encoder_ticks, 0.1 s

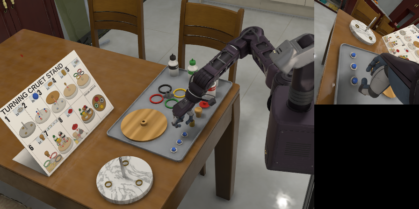R joints 93 73 -106 129 64 -46 30, 422 -187 848, 0 -1 -100, 82 58 0, 10, tips 14 23 91, 15 55 92, 5 37 62, -8 33 56, -17 33 50. Torso joints 569. Base. Camera 196 894 1901, 22 -73 -65, -97 -21 -9
3110,2879,838,3519,2779,1524,2391,10,14,23,91,15,55,92,5,37,62,-8,33,56,-17,33,50,569,0,0,2048

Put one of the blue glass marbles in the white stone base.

3053,2865,824,3497,2709,1566,2417,10,14,23,91,15,56,92,4,37,62,-8,33,56,-18,33,50,569,0,0,2048
